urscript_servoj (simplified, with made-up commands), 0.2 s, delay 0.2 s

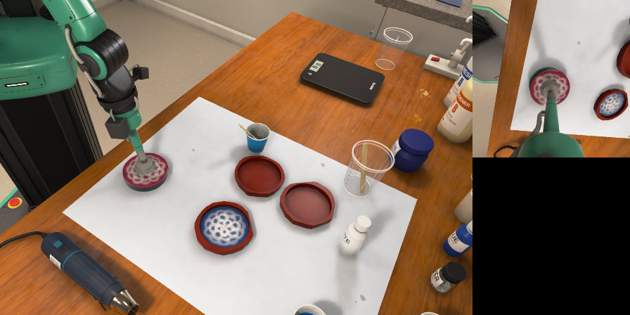R joints -58 15 31 108 0 17 80, 264 332 21, 8 13 -99, 36 92 16, 0. Torso joints 632. Camera 770 396 615, -64 17 -75, 19 98 6
servoj([-1.0165, 0.2642, 0.5369, 1.8930, 0.0007, 0.2889, 1.3925])
rq_move(255)
set_torso([0.632])

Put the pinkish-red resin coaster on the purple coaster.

servoj([-1.0133, 0.2704, 0.5443, 1.8936, 0.0181, 0.2699, 1.3711])
rq_move(0)
